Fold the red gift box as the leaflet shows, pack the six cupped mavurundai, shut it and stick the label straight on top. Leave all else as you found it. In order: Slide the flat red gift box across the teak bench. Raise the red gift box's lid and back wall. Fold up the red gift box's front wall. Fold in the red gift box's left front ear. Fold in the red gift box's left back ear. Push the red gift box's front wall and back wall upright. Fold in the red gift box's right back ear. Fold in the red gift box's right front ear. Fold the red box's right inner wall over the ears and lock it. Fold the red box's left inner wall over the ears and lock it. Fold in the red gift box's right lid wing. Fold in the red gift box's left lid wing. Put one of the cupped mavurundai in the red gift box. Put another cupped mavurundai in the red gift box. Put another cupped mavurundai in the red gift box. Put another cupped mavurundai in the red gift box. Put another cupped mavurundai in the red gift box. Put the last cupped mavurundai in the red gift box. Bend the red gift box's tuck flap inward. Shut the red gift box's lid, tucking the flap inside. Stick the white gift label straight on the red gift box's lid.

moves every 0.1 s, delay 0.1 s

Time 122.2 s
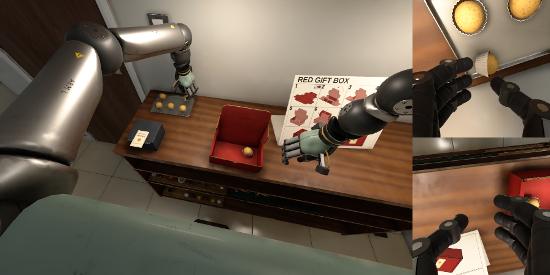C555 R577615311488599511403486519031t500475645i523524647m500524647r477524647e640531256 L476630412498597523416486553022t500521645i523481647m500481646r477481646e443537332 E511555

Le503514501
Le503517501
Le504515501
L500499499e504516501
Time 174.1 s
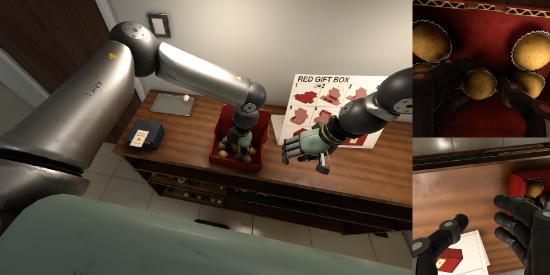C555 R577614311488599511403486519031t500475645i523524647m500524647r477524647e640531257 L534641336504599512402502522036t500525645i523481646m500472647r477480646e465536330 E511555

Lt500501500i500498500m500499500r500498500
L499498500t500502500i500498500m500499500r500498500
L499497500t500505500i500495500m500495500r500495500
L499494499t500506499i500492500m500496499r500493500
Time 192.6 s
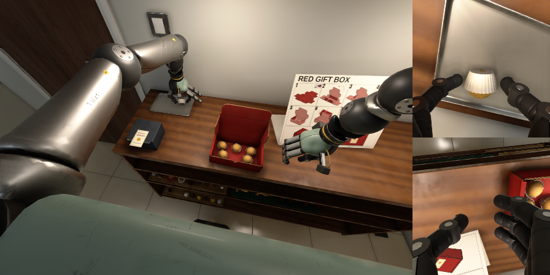C555 R577614311488599511403486519031t500475645i523524647m500524647r477524647e640531256 L468641409499600507400500492043t500532645i523397629m500471647r477397629e450547333 E511555

Lt500495500m500505500
Lt500498499i500501501m500505498r500501501
Lt500495498i500503503m500510497r500505504
Lt500494498i500507506m500511497r500506505
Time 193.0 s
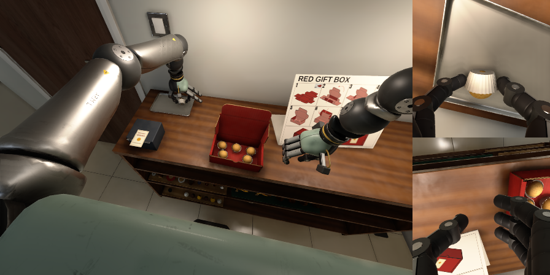C555 R577614311488599511403486519031t500475645i523524647m500524647r477524647e640531256 L468641409499600507400500492035t500527645i523397629m500475647r477397629e450547333 E511555

L498502495502500500500t500493498i500508507r500506505
L498502493508500501500t500493499i500507506r500506505e463496499
L498499494513500501500i500507505r500506505e450496499
L498497495515500500500t500494499i500506504m500507498r500507505
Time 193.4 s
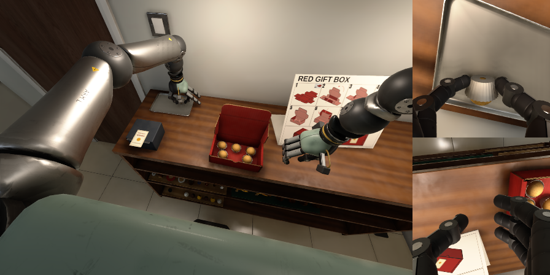C555 R577614311488599511403486519031t500475645i523524647m500524647r477524647e640531256 L467642408498599512400499492027t500525644i523404635m500480646r477404634e442546333 E511555

L499498494517500500500t500495499m500506499r500507504
L501499493519500500500t500502501i500489491m500494502r500491493
L501500493519500500500i500490492
L500500494514500500500i500490492m500493502r500488491
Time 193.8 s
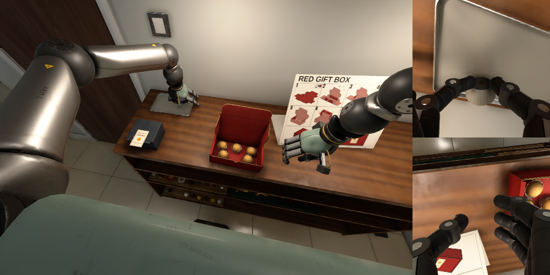C555 R577614311488599511403486519031t500475645i523524647m500524647r477524647e641531256 L468640406497592540400501491019t500520644i523405636m500484645r477406636e419544329 E511555

Li500495495
hold
Lr500499499
hold
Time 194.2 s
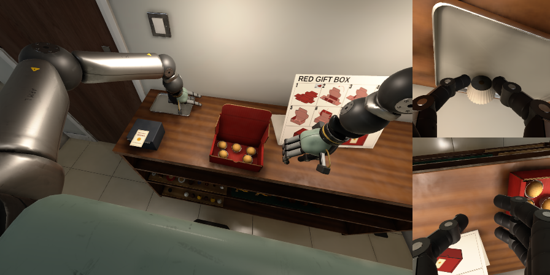C555 R577614311488599511403486519031t500475645i523524647m500524647r477524647e640531256 L468640405497588548400501491026t500523645i523399630m500479646r477398630e417545328 E511555

Li500500501
L500499498503500500500r500499499
L500500498510500500500i500500501
L500501497514500501500r500498498
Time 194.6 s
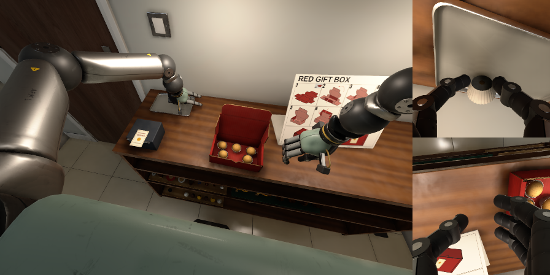C555 R577614311488599511403486519031t500475645i523524647m500524647r477524647e640531256 L468640405497586551400502492026t500523645i523397629m500479646r477399631e415545328 E511555

L499501496515500501500
L500501496515500500500i500499499
L500502495515499500500
L500502495513500500500
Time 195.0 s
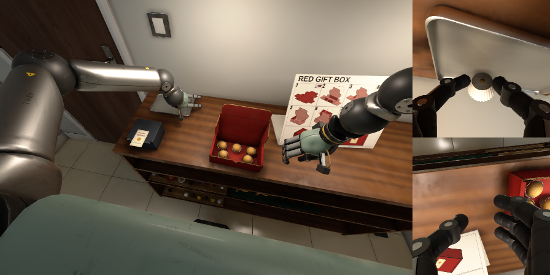C555 R577614311488599511403486519031t500475645i523524647m500524647r477524647e640531256 L468641405496574567400502492026t500523645i523399630m500479646r477399631e412548326 E511555

hold
L499499498502500500500
hold
hold
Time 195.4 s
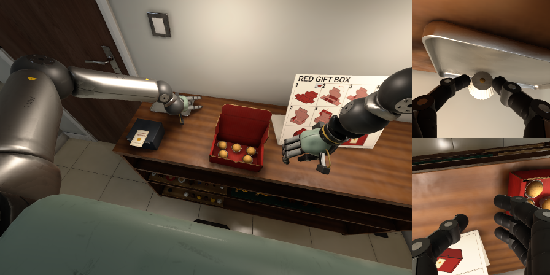C555 R577614311488599511403486519031t500475645i523524647m500524647r477524647e641531256 L468641404496566575400503492026t500523645i523398630m500479646r477399631e410549326 E511555

hold
hold
L500499501
hold
hold
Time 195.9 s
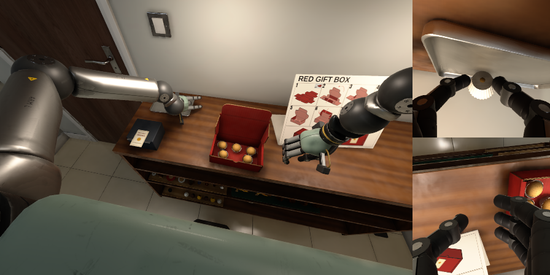C555 R577614311488599511403486519031t500475645i523524647m500524647r477524647e640531256 L468641404496566575400503492026t500523645i523398630m500479646r477399631e410550326 E511555

hold
Lt500504500m500496500
Lt500507500m500493500
Lt500510500m500490500
Lt500511500m500489500
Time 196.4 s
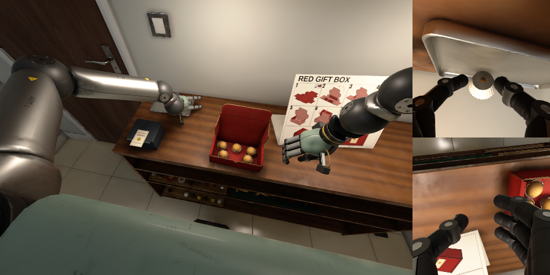C555 R577614311488599511403486519031t500475645i523524647m500524647r477524647e640531256 L468641404496566575400503492037t500528645i523398630m500473647r477399631e410550326 E511555

Lt500509500
hold
hold
hold
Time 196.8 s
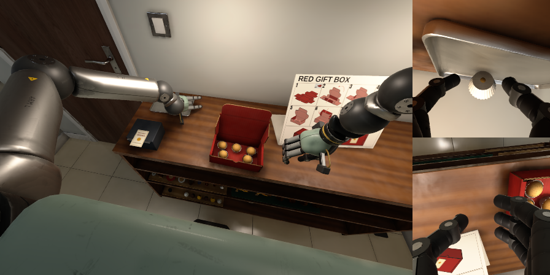C555 R577614311488599511403486519031t500475645i523524647m500524647r477524647e640531256 L468641404496566575400503492052t500536645i523398630m500466647r477399631e410550326 E511555

L500499501497500500500
L499498504490499500500e511494504
L499497507485499500500
L499495509484499499500
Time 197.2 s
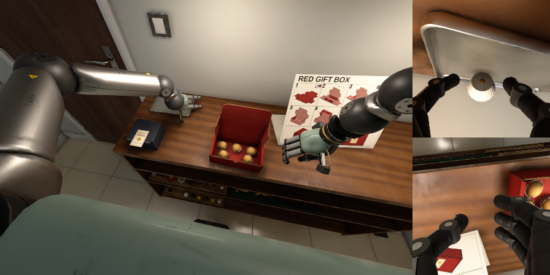C555 R577614311488599511403486519031t500475645i523524647m500524647r477524647e641531256 L468641406495573568400502491053t500536645i523398630m500466646r477399631e412548326 E511555

L498497510483499499500
L498497510483499500500
L498497509484499500500
L498496510484499500500
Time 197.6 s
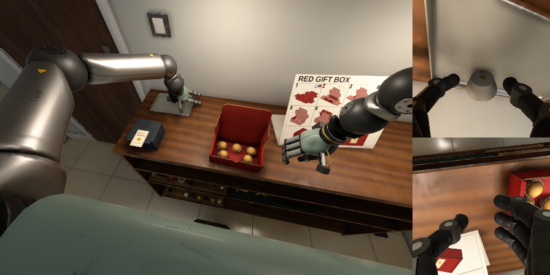C555 R577614311488599511403486519031t500475645i523524647m500524647r477524647e640531256 L467641410495588548401500489053t500536645i523398630m500466646r477399631e419546329 E511555

L497496508487496498500
L495498502493490497500
L492499497498485496500
L491499496500484495500
